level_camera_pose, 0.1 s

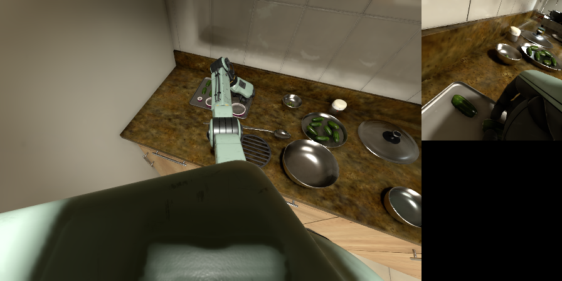R 176 657 694, 5 97 25, 97 1 -24, 8, tips 22 36 129, 24 74 130, 8 52 80, -13 49 72. Base. Head 76 58. Camera 1526, 0 85 53, 100 0 0
R544664424505597525597501476008t500500500i500500500m500500500r500500500 B500500500 E500500

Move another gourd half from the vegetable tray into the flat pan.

R545657422505596526598500478000t501504498i500496499m500500497r500500498
